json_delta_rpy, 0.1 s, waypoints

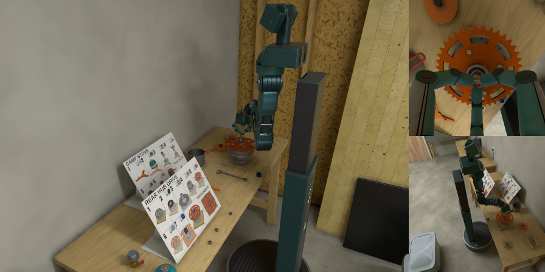R 321 -267 196, 13 -12 -98, -99 6 -14, 13, tips 0 -15 135, 13 7 135, -13 7 135. Base. Camera -340 1358 996, 45 -79 -42, -87 -49 -2

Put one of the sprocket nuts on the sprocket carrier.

{"arm": {"position": {"x": -35.3, "y": -23.9, "z": -19.5}, "rotation": {"roll": 6.1, "pitch": 5.7, "yaw": -8.0}, "grip": 0.00, "thumb": {"thumb_x": 0.0, "thumb_y": 2.8, "thumb_z": -2.1}, "index": {"index_x": -5.3, "index_y": -2.6, "index_z": -3.3}, "middle": {"middle_x": 5.3, "middle_y": -2.6, "middle_z": -3.3}}}
